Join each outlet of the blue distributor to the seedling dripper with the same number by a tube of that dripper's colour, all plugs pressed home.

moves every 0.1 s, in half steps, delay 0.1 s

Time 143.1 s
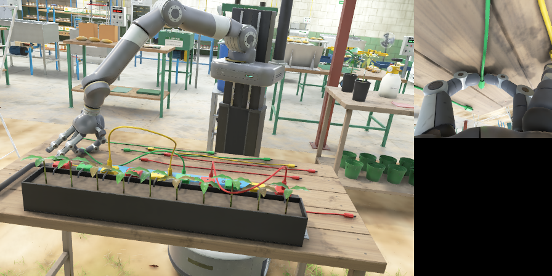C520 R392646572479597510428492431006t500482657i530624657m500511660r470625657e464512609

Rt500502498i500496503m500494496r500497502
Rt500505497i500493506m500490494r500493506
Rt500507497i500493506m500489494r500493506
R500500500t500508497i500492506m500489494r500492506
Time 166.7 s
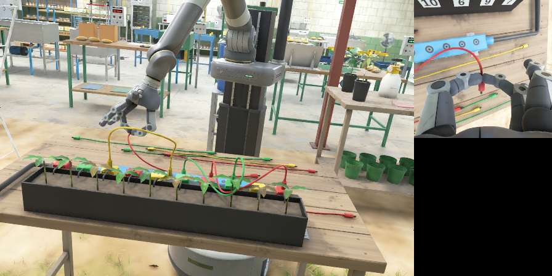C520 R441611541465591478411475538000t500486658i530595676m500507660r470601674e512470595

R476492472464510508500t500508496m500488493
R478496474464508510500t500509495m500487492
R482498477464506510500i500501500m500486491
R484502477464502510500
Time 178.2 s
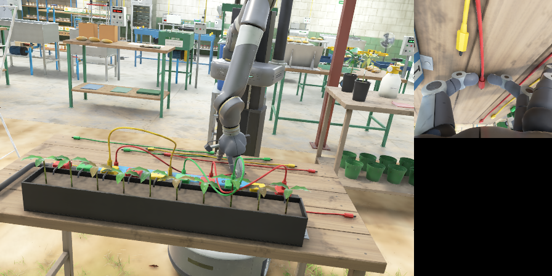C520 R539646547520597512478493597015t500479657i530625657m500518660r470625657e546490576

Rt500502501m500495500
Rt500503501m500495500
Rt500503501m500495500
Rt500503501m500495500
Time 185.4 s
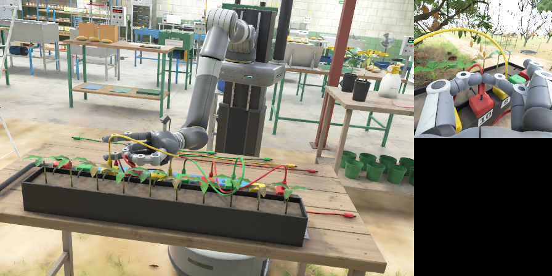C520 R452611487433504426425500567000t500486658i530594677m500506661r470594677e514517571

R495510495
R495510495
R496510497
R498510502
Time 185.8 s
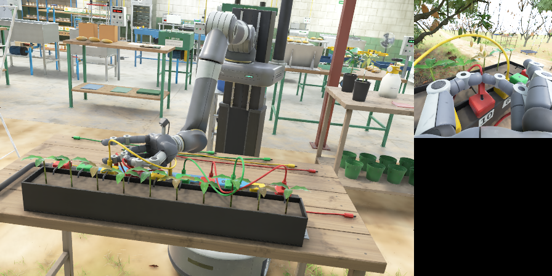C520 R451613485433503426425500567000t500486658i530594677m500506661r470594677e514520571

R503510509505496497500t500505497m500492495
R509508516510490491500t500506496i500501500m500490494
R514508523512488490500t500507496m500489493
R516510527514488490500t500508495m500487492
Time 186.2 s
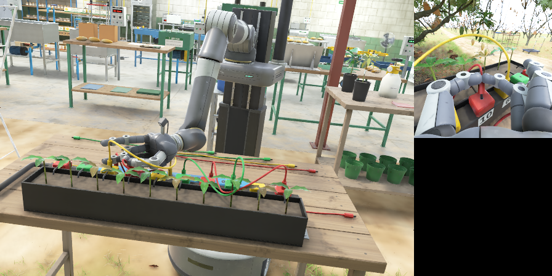C520 R452613486437508423423500563000t500486659i530595676m500506661r470594677e513514572

R516514527514486490500t500509495m500486491
R516514525514486490500t500510494m500485490
R511514520512492492500
hold
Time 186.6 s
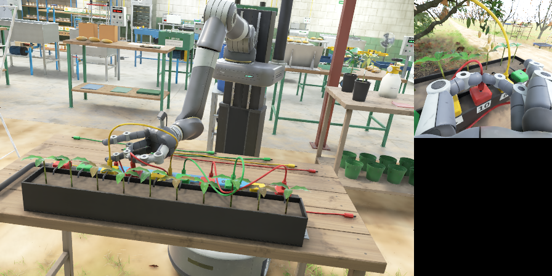C520 R454613490445519419417500556000t500486659i530595676m500507662r470594677e512507574

R505514507
hold
hold
hold
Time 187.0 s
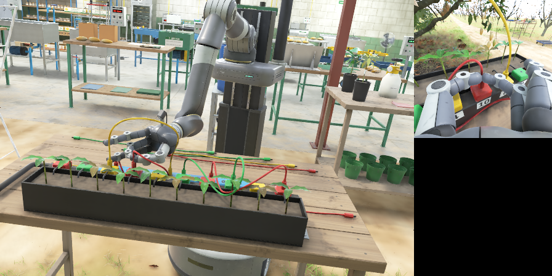C520 R455613491445520419417500556000t500486659i530595676m500507662r470594677e512507574

R505522507
R507532509
R506542513e503526492
R506544513
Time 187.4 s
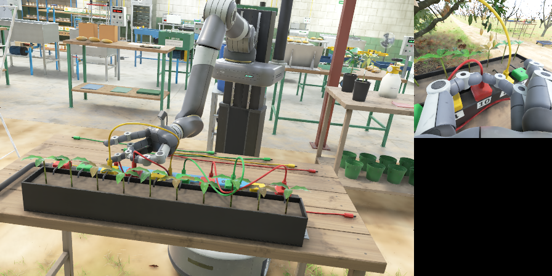C520 R455614491445519418417500556000t500486659i530595676m500507662r470594677e512509574

R506544513
R506546511
R504548511
R503544509
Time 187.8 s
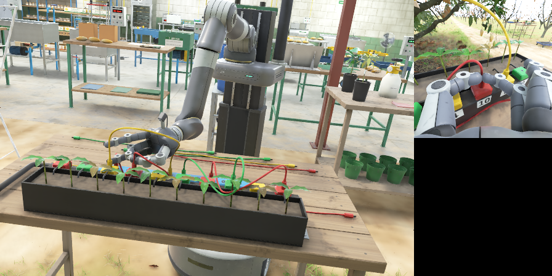C520 R455615491445518418417500555000t500486659i530595676m500508662r470594677e512510574

R501532506
R501518504
R500510502
R500506500
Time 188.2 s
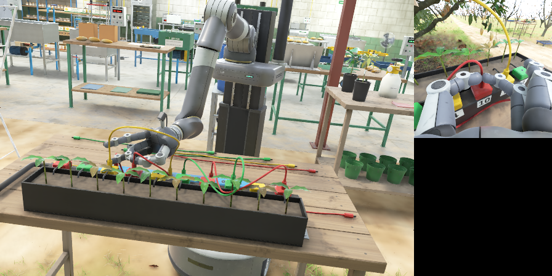C520 R455615491446520418417501556000t500486659i530595676m500507662r470594677e512508574

R500504500
hold
hold
Rt500509494i500502498m500486490r500503498
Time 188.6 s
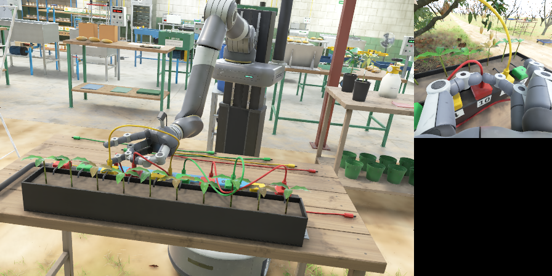C520 R455614491446521419417500556000t500486659i530595676m500507662r470594677e512507574

R500502500t500501497i500514492m500497495r500515492
Rt500493498i500520488m500510497r500521488
R504500503t500489500i500522486m500515498r500521487
R515492521t500489501i500518487m500515500r500519486
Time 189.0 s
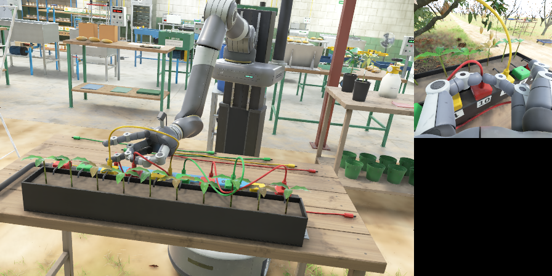C520 R455615491445521419417500556005t500483657i530610668m500511659r470610668e513507574

R524482539t500492500i500511492m500508501r500518485
R521470554502498498500t500497500i500506495r500514487
R516460564507498497500r500510490e506436521
R517454566515494494500t500501500e513414533
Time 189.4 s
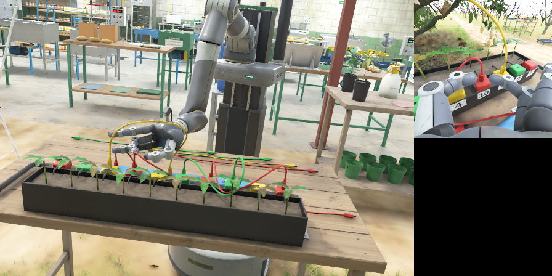C520 R459610500446523419417500555025t500474658i530624657m500522660r470628654e514497577

R528456564524490490500r500501499e517400545
R543470556529490487500r500495505e524404547
R557488548531490487500r500493507e533418542
R572502541533490487500e540432537
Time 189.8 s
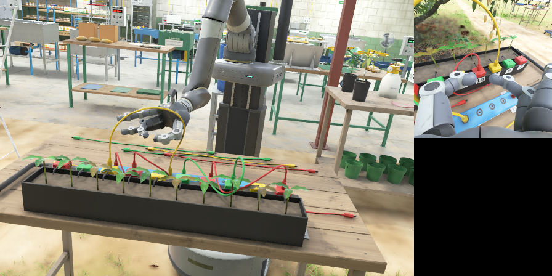C520 R467603513454541421413497549024t500475658i530625657m500522660r470629653e519477587

R581510536535488488500e545442534
R583510535535488488500e545448532
R583512535536490490500e546454530
R581516534536490490500e546462526
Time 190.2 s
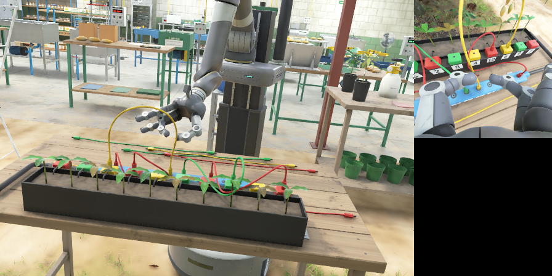C520 R485605522464563431409494541024t500475658i530625657m500522660r470625656e528466593

R578522532536490490500e545472520
R565532525536492492500e537488508
R550544519536492492500e530506493
R536560512538490492500
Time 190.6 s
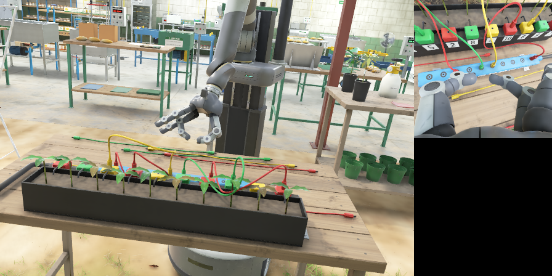C520 R500611529473580447406490533024t500475658i530625657m500522660r470625656e537463595

R523572508536492494500
R511584504529494495500
R504590501523494498500
R500578500513498498500
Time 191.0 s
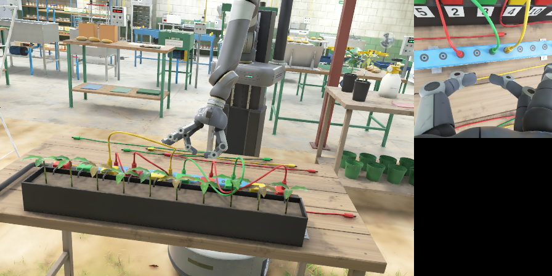C520 R505628531479592467404487525024t500475658i530625657m500522660r470625656e538475585

R500560500
R500544502
R500536502
R500532500
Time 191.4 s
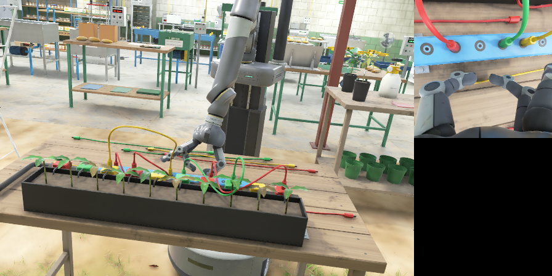C520 R505641531479593470404486524024t500475658i530625657m500522660r470625656e537484579

R499528504
R498518526
R494502548
R494486558502500500500
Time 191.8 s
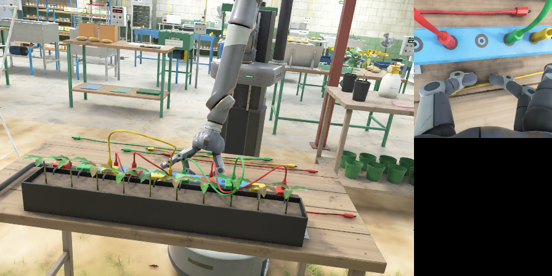C520 R504646534479593470404487524023t500476657i530625657m500522660r470625656e534486578

R494472548504504499500t500499501
R498466524513512496500
R499468508522522492500
R502474498526526490500
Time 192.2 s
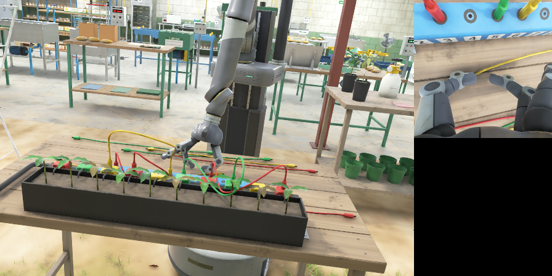C520 R503640543480595477405487529024t500475658i530625657m500522660r470625656e536479582

R504478499526528488500
R506482499522530488500
R506484499520530489500e507508493
R506488499518530489500e501510492
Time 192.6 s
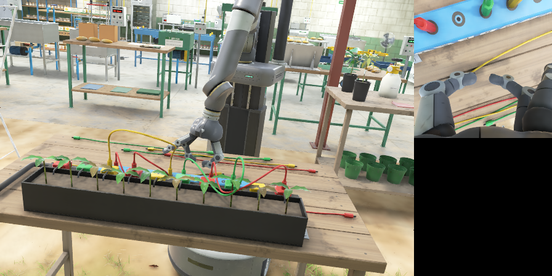C520 R505636543486599498412489547024t500475658i530625657m500522660r470625656e541480582

R506490501516532489500e497514491
R510494502512534488500
R510496500510534490500
R510498500508536491500
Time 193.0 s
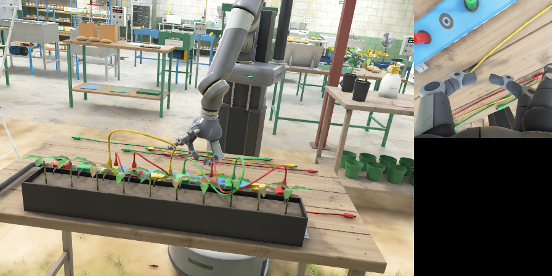C520 R507634543495599511426489566024t500475658i530625657m500522660r470625656e540482580

R512500500508536491500
R514500502506534491500
R514500502504536490500
R514502502503536492500
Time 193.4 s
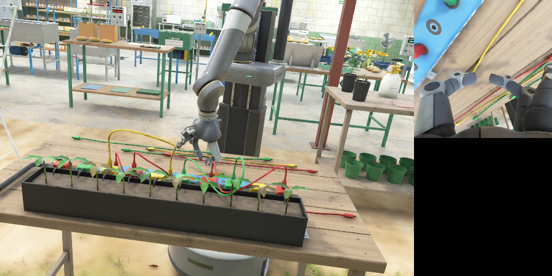C520 R510634544506599515446490583024t500475658i530625657m500522660r470625656e538484579

R514504502503536492500
R514504502501536492500
R512504500499536494500
R514504500499536494500
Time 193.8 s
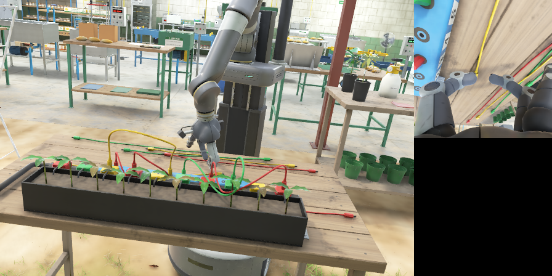C520 R513634544515598514471491595024t500475658i530625657m500522660r470625656e536485579

R518504503501534494500
R522504502501526496500
R524506502499518496500
R518504503498510498500
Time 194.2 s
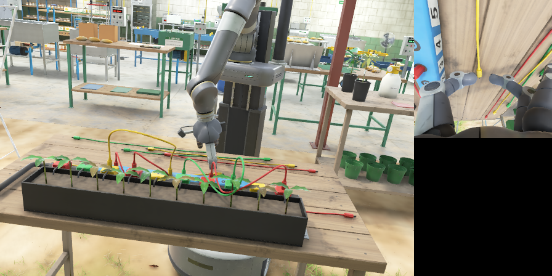C520 R517635544521597510493491599024t500475658i530625657m500522660r470625656e536485579

hold
hold
R500500500
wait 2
R500520498500490500500
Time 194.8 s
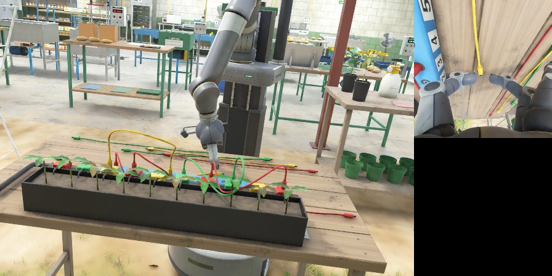C520 R519636545522597509496492600024t500475658i530625657m500522660r470625656e536484579

R499538496500480500500
R499540496502482500500
R498532498500490500500
R500528502
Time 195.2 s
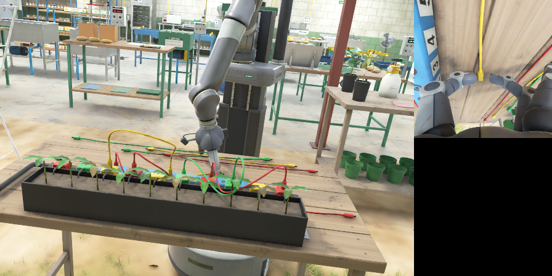C520 R519643544521597512484491598024t500475658i530625657m500522660r470625656e535491575

R500522500
R500514500
hold
R500506502
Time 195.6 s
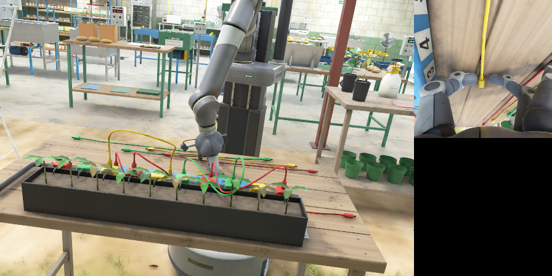C520 R519646544521597511484492598023t500476657i530625657m500522660r470625656e534493575

hold
Rt500498502
hold
Rt500502502m500496500
Rt500503502m500495500
Rm500495500
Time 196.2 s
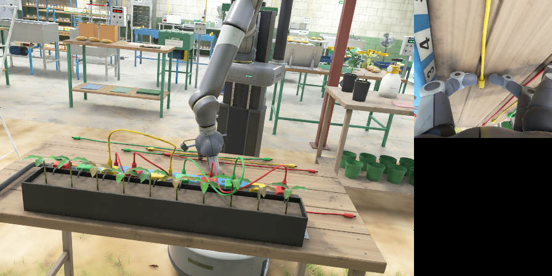C520 R519646543521597511484493598020t500477657i530625657m500521660r470625656e534493575

Rt500503501m500495500
Rt500503501m500495500
Rm500495500
Rt500503501m500495500
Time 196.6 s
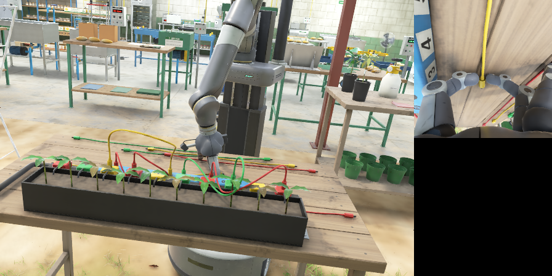C520 R519646543521597511484493598011t500481657i530625657m500515660r470625656e534493575

Rt500503501m500495500
Rt500500501m500500499
Rt500501499i500498502m500495497r500498502
Rt500504498i500493506m500491494r500493506
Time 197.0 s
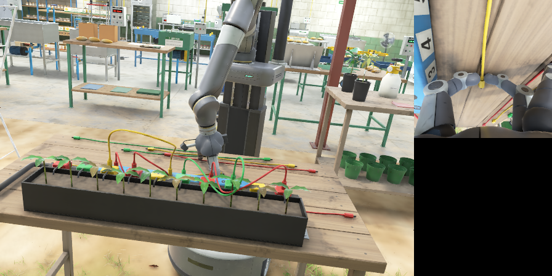C520 R519646543521597511484492598007t500482657i530625657m500512660r470625656e534493575

Rt500506497m500487493r500493506
Ri500492506m500490495r500493506
R499502504t500507498i500492506m500490495r500492506
R499494504i500492506m500490495r500492506
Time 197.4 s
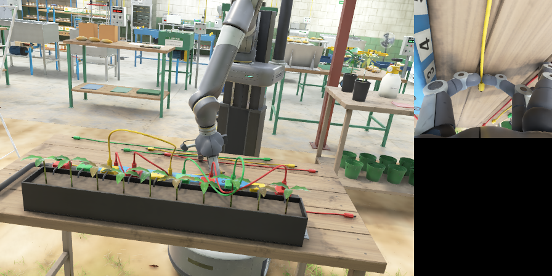C520 R519647544521597511484492598002t500483656i530617663m500508658r470618663e534494574

R500472502i500492505r500492506
R500446500498500502500t500506498i500492505m500490496r500492505
R500430500487498504500t500504499i500492505m500494498r500493504
R500426502476496508500t500503499i500492505m500495498r500497502
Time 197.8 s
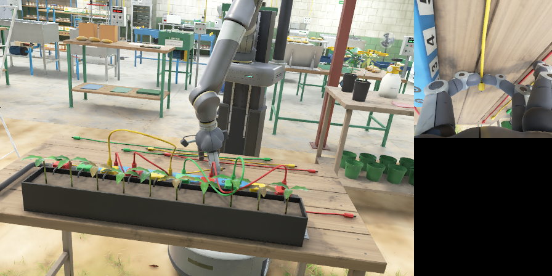C520 R519639544520598510484494598001t500484657i530608669m500508659r470607671e536484579

R500436500469496513500t500504499i500492505r500495503e488414559
R498448498469498515500i500493504m500494497
R495456495469500517500t500505498r500498501
R493460491468500519500t500504498r500499500
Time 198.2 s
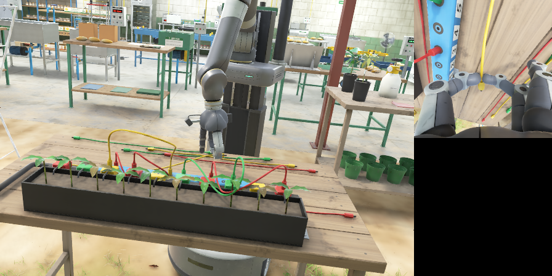C520 R518626543510599487481514597001t500484658i530599675m500508660r470602674e532467592

R490462488472502522500r500499500
R485464483474504524500t500505498i500499500m500492496r500498501
R484468477477506529500t500506497m500491495r500497501e456484529
R480470472480508531500i500499500m500490494r500497501e511492506
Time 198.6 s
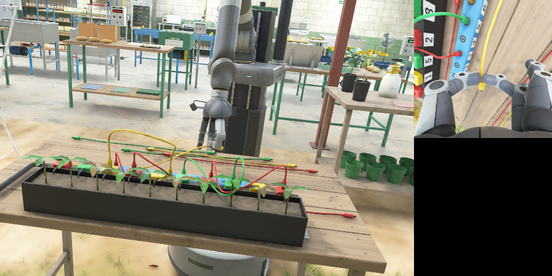C520 R515617539493594467479531593001t500484658i530597676m500508660r470601674e520461601

R483476471486508532500t500507496i500498501m500488493r500497501e549498488
R481482468490510535500t500508496m500487493r500496501e565506475
R479488468492512537500t500509495m500487492r500497501e574516468
R479492470496512538500m500487492
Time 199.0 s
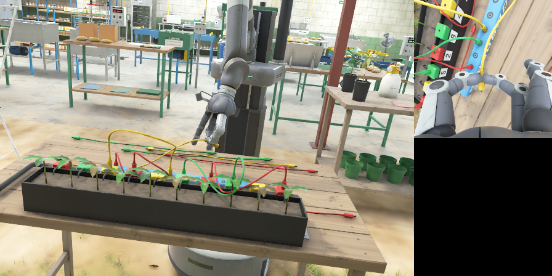C520 R510612533468586459477534591000t500484658i530595676m500508660r470595676e532462597

R481494470498510536500
R484496473500510536500
R486502477501510539500
R487504480503508539500
